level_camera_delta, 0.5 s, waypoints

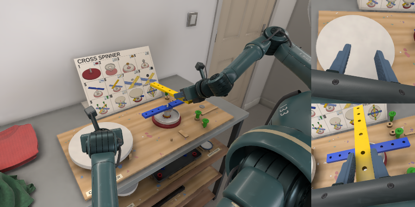R 115 402 699, -49 57 66, 80 1 59, 29. L -163 447 481, -25 59 77, 95 0 31, 47. Base. Camera 588, 2 54 84, 100 -3 0

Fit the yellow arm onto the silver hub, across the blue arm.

R500552500500499499471 L500499501501501501500 B500500500
